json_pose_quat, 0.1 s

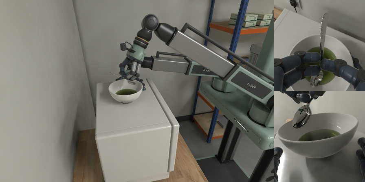R 733 29 31, 30 93 -19, 94 -32 -8, 126, tips 0 -75 146, 12 74 147, -12 74 147. L 754 83 110, 51 20 -84, 39 -92 1, 0, tips 0 10 130, 12 -6 130, -12 -6 130. Camera 815 717 420, -15 -85 -51, -98 19 -3
{"right": {"position": [0.733, 0.029, 0.031], "rotation": [0.395, -0.643, -0.426, -0.498], "gripper": 0.126, "thumb": [0.000, -0.075, 0.146], "index": [0.012, 0.074, 0.147], "middle": [-0.012, 0.074, 0.147]}, "left": {"position": [0.754, 0.083, 0.110], "rotation": [0.052, -0.939, -0.191, -0.280], "gripper": 0.000, "thumb": [0.000, 0.010, 0.130], "index": [0.012, -0.006, 0.130], "middle": [-0.012, -0.006, 0.130]}}

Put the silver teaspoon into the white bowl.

{"right": {"position": [0.722, -0.004, 0.037], "rotation": [0.395, -0.643, -0.427, -0.498], "middle": [-0.012, 0.073, 0.147]}, "left": {"position": [0.762, 0.078, 0.083], "rotation": [0.037, -0.955, -0.139, -0.258], "thumb": [0.000, 0.006, 0.127], "index": [0.012, -0.005, 0.130], "middle": [-0.012, -0.005, 0.129]}}
